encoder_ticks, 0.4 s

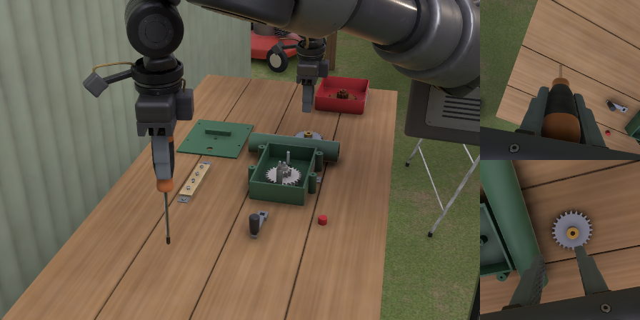R joints 98 41 -119 130 -68 -10 -9, 388 -273 115, 0 0 -100, 9 -100 0, 38. L joints 131 53 -127 117 -76 20 -14, 450 390 292, 0 0 -100, 30 -95 0, 29. Torso joints 800. Base. Camera 98 1060 721, 29 -82 -49, -94 -33 -1
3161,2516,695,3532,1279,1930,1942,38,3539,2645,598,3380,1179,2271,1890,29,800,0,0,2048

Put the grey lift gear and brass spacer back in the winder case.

3062,2545,667,3453,1333,1848,1828,38,3536,2647,597,3382,1182,2267,1892,0,803,0,0,2048
